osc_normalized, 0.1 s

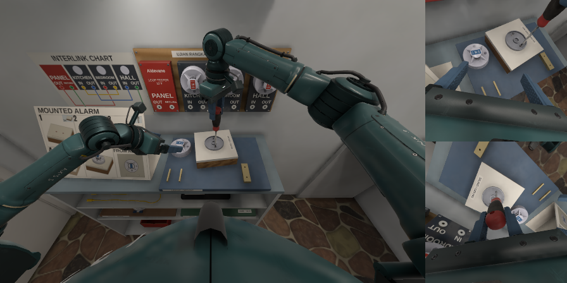R 538 -18 1062, 3 0 -100, -76 65 -2, 33. L 463 155 994, 56 -42 -71, -59 -81 2, 105. Base. Head -1 45. Camera 110 -1 1349, 71 -1 -71, -1 -100 0

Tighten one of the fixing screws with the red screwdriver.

[0.000, 0.000, 0.000, 0.013, 0.000, -0.353, 1.00, 0.000, 0.000, 0.000, 0.000, 0.000, 0.000, -0.91, 0.000, 0.000, 0.000, 0.000, 0.000]
